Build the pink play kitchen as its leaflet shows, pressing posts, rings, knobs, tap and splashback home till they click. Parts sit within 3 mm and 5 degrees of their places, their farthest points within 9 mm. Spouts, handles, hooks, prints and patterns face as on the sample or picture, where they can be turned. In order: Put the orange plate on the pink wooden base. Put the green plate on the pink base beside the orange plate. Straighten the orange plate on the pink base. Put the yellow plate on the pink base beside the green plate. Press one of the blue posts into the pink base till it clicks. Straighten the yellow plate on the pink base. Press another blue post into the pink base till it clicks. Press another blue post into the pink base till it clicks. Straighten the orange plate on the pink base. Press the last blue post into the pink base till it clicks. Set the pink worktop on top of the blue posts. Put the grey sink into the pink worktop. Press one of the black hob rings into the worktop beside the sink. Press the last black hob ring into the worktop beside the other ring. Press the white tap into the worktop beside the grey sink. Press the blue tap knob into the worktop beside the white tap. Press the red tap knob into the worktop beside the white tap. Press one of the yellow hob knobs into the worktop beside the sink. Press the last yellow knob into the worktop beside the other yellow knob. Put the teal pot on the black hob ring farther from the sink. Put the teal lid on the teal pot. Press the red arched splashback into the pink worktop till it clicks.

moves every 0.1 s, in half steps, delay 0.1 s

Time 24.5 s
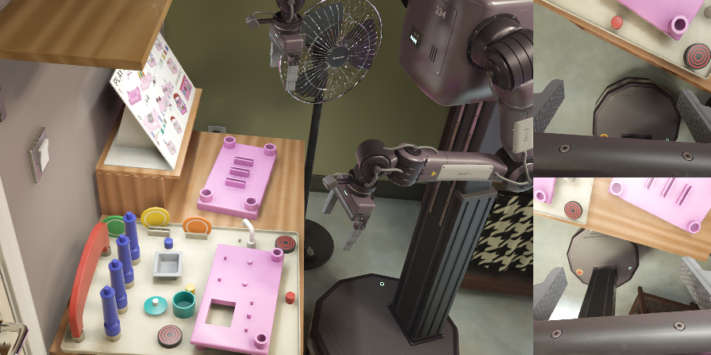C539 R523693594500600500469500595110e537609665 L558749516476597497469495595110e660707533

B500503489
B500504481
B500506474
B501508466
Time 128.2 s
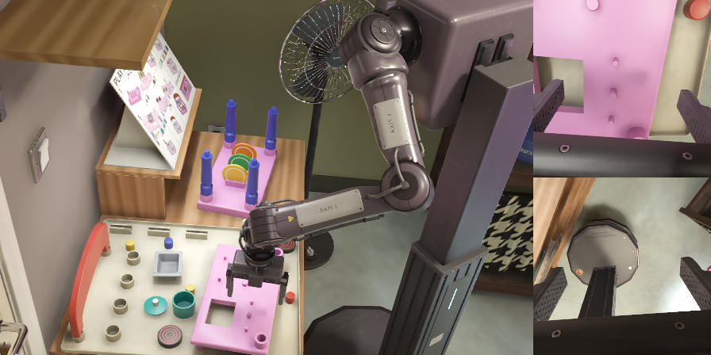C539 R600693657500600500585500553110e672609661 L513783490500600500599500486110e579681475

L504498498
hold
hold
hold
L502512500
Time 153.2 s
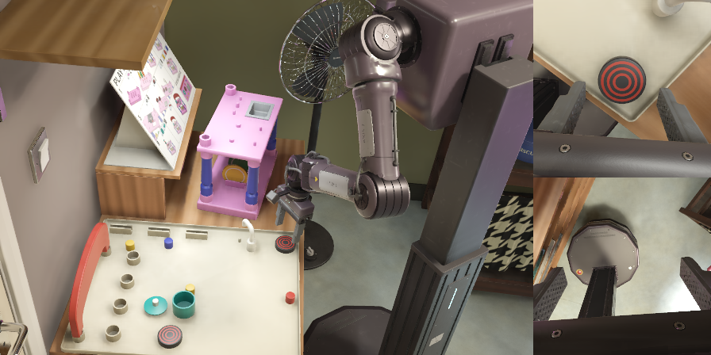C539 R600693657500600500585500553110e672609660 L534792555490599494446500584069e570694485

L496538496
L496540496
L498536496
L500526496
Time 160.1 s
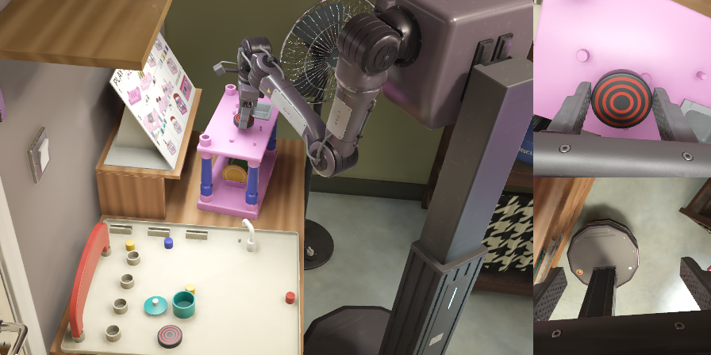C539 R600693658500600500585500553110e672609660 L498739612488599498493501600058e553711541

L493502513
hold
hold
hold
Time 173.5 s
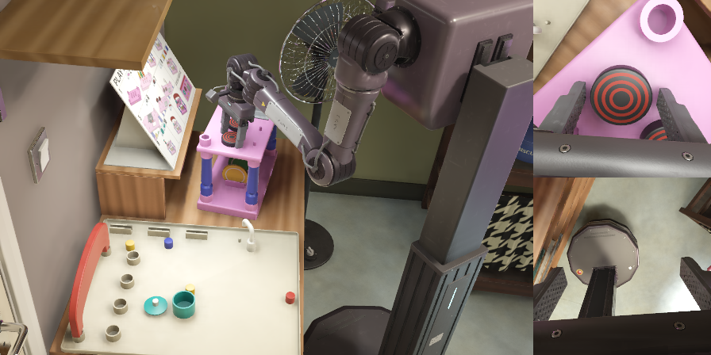C539 R600693657500600500585500553110e672609660 L492747598490599493445500584069e552711531

L502496498
L502486498
L504474496500500500477
L517470486500506502500
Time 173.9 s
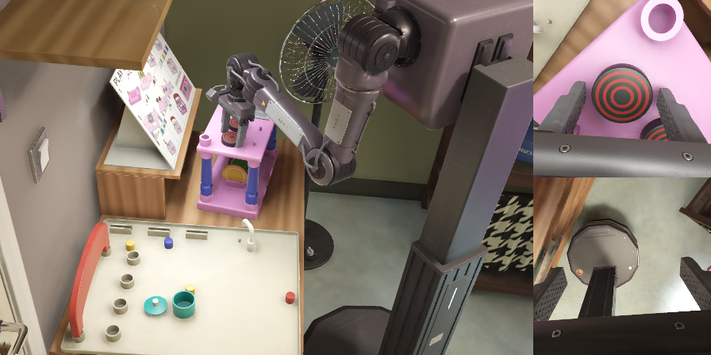C539 R600693657500600500585500553110e672609660 L493747598491599493445501584069e552711532

L534470476502514500500
L556470460504522500500e555502470
L573468448506530499500e576498458
L579470444506534497500e582490452
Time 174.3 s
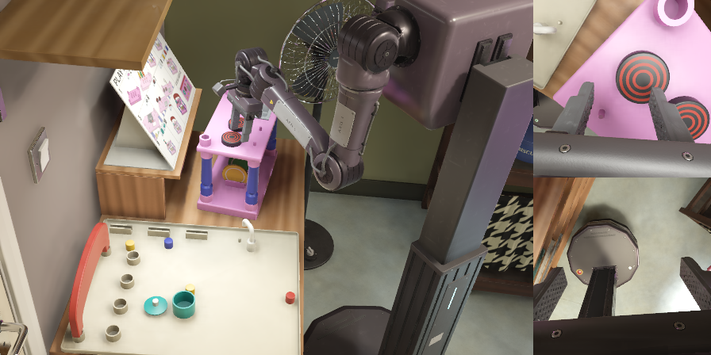C539 R600693657500600500585500553110e672609660 L497740595490599495452499588053e558712527

L577476446506536497500
L565484451506536497500
L554490458504536498500
L543498466504536498500
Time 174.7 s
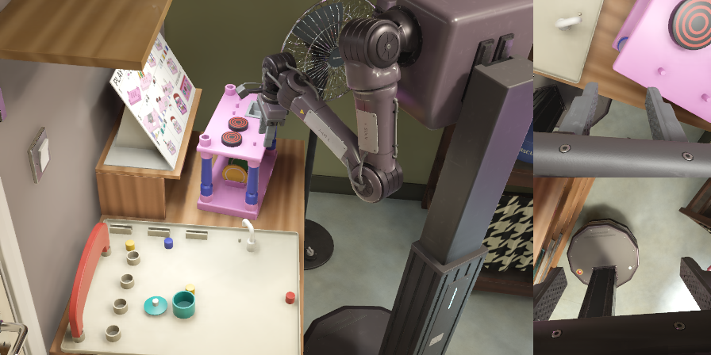C539 R600693657500600500585500553110e672609660 L516734582491600504480495598046e578708515

L531506473504536500500e545476469
L522510480504536502500e522480462
L514510482504536504500e513482465
L509510485503536506500e507484469
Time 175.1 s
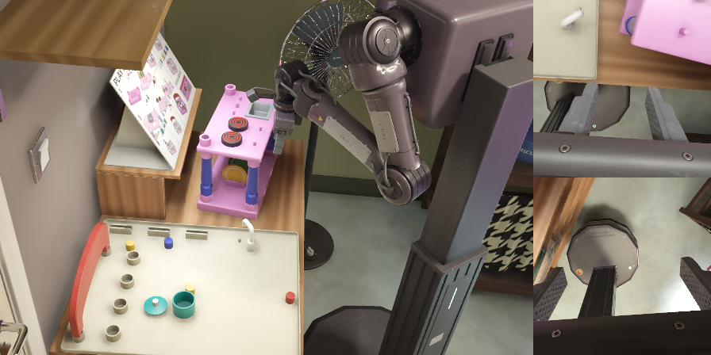C539 R600693657500600500585500553110e672609660 L523735576493599509507492599046e588702508

L507512487503538506500e505484473
L505514489501538508500e512486483
L501516488499536508500e513488487
L496520484497536508500e507490489
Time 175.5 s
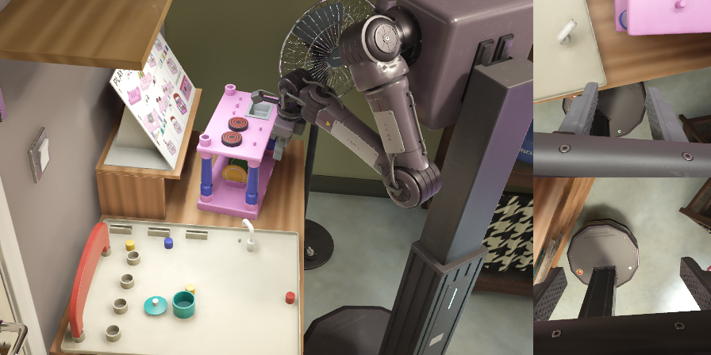C539 R600693657500600500585500553110e672609660 L525737574492599513532491594046e592698502

L494528481495536507500e507492493
L488538477490534505500e498500498
L481548474488534503500e492506503
L476560466484532500500e485514510
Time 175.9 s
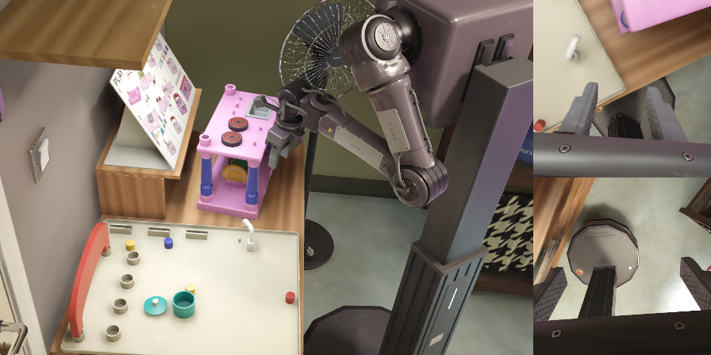C539 R600693657500600500585500553110e672609660 L524742571490599512557496582046e593696501

L470570461481530496500e476522517
L464580457479528490500e471528531
L461584456478524486500
L464582457482520484500
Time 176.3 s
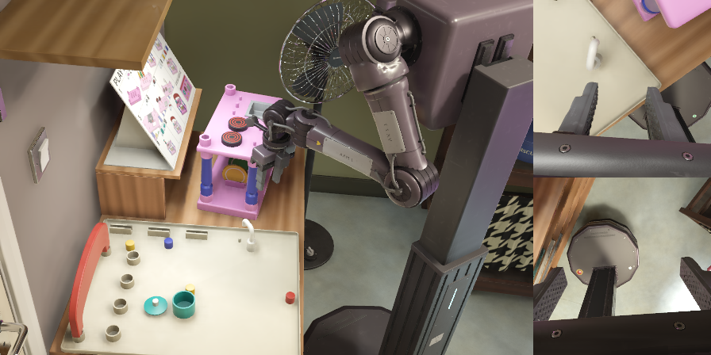C539 R600693657500600500585500553110e672609660 L517759562495600499577504564046e590700505

L466574461486516483500
L475554472491510487500
L484532482495506492500
L493514489498502496500
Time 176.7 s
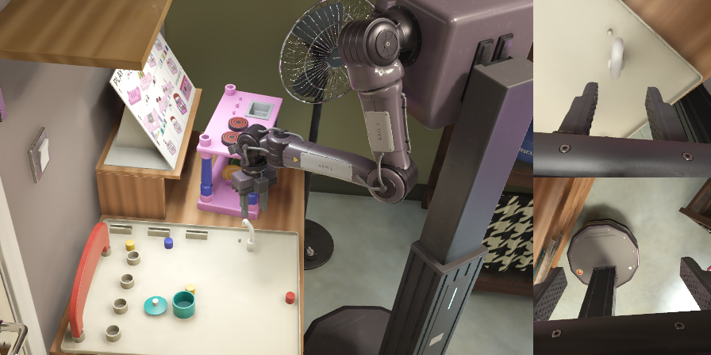C539 R600693657500600500585500553110e672609660 L510774555505599489584501554046e583706514

hold
hold
hold
L502518498
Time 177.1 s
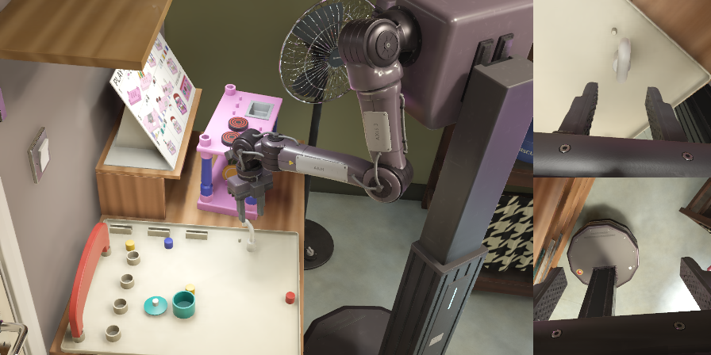C539 R600693657500600500585500553110e672609660 L509777553508599487585500553046e581707515

L503538494
L503554492
L505566489
L507570489
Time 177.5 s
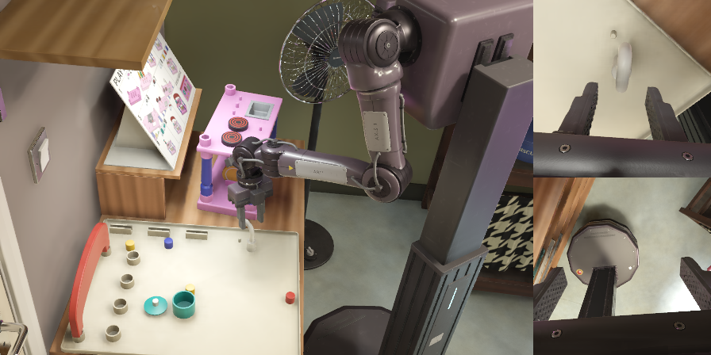C539 R600693657500600500585500553110e672609660 L509785553508599487585500553046e580707516

L507566491
L505550493
L503532494
L502514496
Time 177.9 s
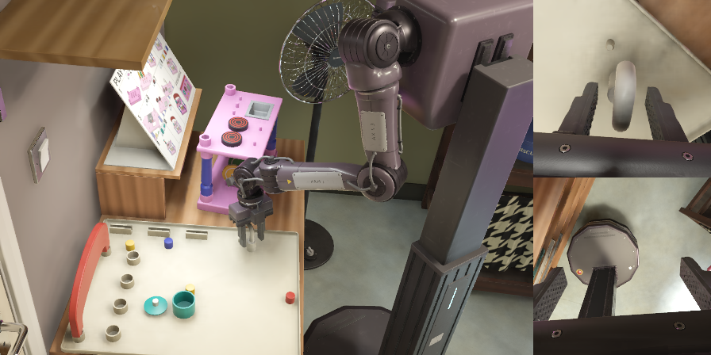C539 R600693657500600500585500553110e672609660 L510799551508599487585500553046e578708517

hold
hold
L500498500500502500468
hold
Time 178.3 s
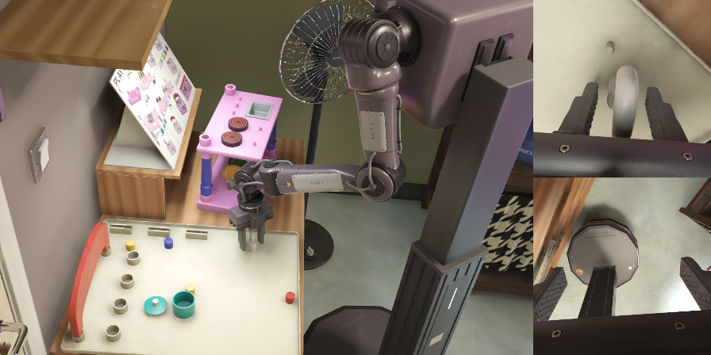C539 R600693657500600500585500553110e672609660 L510801551508599487585500553046e578708518

hold
hold
hold
L502500498
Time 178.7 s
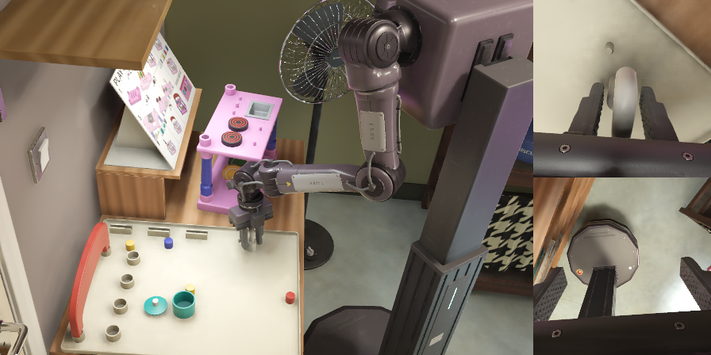C539 R600693657500600500585500553110e672609660 L510801551508599487585500552027e578708518

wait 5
L500500498
hold
hold
L500484498
L500462498500502500500
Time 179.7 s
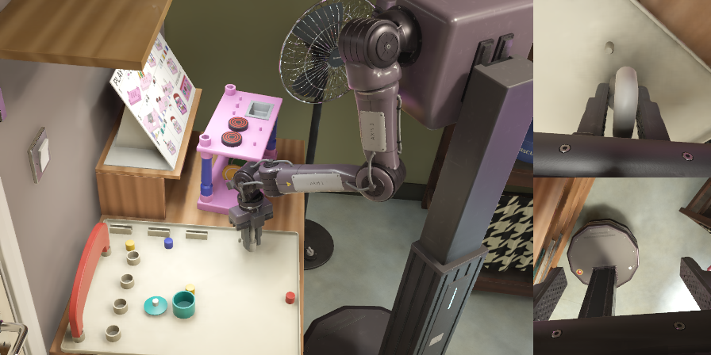C539 R600693657500600500585500553110e672609660 L510800551508599487585500552024e578708518

L498438504500512500500
L499424512500524500500
L498422516500532500500
L496428517500536500500
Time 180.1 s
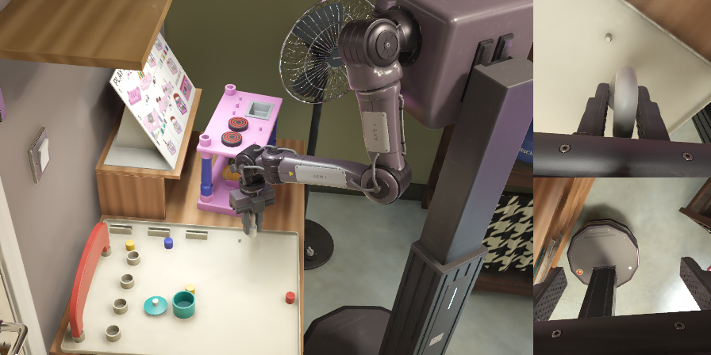C539 R600693657500600500585500553110e672609660 L510786553506599486591500541024e580707514

L494436519500536500500
L494442519500536500500
L496444520500536500500
L496446520500536500500
